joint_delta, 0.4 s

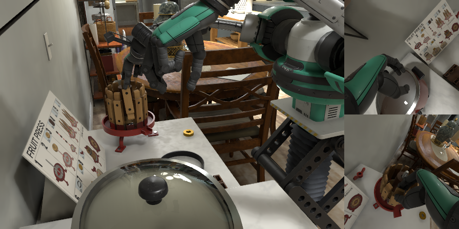R joints 105 29 -100 79 65 -109 139, 590 -217 261, 25 -3 -97, -1 -100 3, 5, tips 19 36 124, 24 55 126, 6 55 125, -10 43 56, -22 42 51. L joints 104 60 -65 87 86 -88 12, 536 312 429, -1 -1 -100, -96 27 0, 33, tips 15 -22 124, 23 -71 126, 6 -71 125, -10 -40 66, -22 -39 59. Torso joints 315. Base. Camera 649 781 591, -20 -89 -42, -97 23 -3

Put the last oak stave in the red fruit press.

R492547496556473535514495t500519493i498489496m499490495r500499500l501500500 L499501500499500501499501t500500500r500500500l500500500 B500500500
